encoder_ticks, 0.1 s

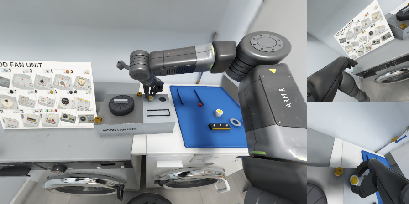R joints 126 30 -112 103 80 -95 116, 530 -170 117, 0 0 -100, 67 -74 0, 34, tips 15 22 125, 24 72 125, 6 69 125, -10 40 64, -22 40 58. L joints 125 100 -76 124 97 -92 20, 332 421 204, 0 0 -100, -100 9 0, 96, tips 15 12 123, 21 -106 124, 4 -106 125, -13 -107 122, -28 -104 102. Torso joints 204. Base. Head -20 35. Camera 142 -29 446, 69 -28 -67, -34 -94 5
3486,2387,777,3217,2954,971,3364,34,15,22,125,24,72,125,6,69,125,-10,40,64,-22,40,58,3468,3186,1189,3456,3151,1002,2275,96,15,12,123,21,-106,124,4,-106,125,-13,-107,122,-28,-104,102,204,0,0,2048,1820,2446

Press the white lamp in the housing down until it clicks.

3488,2383,778,3215,2956,968,3363,49,15,17,125,24,77,125,6,77,125,-10,40,66,-21,40,59,3468,3187,1188,3455,3152,1003,2274,96,15,12,123,21,-106,124,4,-106,125,-13,-107,122,-28,-104,102,205,0,0,2048,1820,2446
